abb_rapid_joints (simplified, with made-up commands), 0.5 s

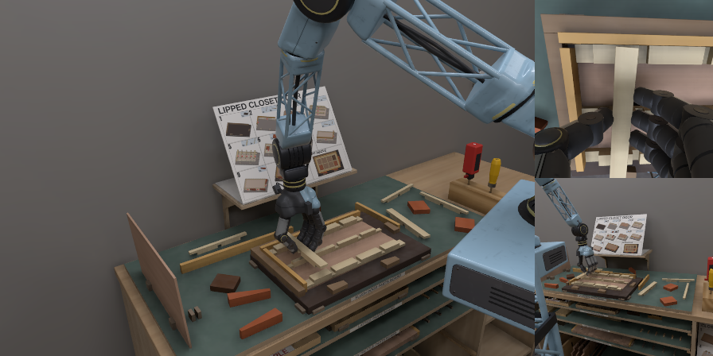R joints -24 51 -27 112 40 28 76, 651 7 954, -3 -7 -100, -28 -96 7, 19, tips 0 -24 176, 30 19 178, 0 18 178, -30 17 178. Torso joints 700. Base. Camera -25 807 1610, 64 -65 -40, -72 -69 -5
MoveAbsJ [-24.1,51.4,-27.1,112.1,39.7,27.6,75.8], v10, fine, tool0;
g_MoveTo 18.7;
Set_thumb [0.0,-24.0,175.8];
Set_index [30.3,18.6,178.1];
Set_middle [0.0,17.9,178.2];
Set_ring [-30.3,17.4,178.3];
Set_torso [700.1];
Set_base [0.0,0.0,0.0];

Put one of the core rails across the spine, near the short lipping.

MoveAbsJ [-24.2,52.2,-25.6,111.4,39.7,26.6,74.6], v40, fine, tool0;
g_MoveTo 4.2;
Set_thumb [0.0,-8.4,170.6];
Set_index [30.3,11.5,176.0];
Set_middle [0.0,9.4,175.5];
Set_ring [-30.3,8.9,175.5];
Set_base [0.1,0.0,0.0];
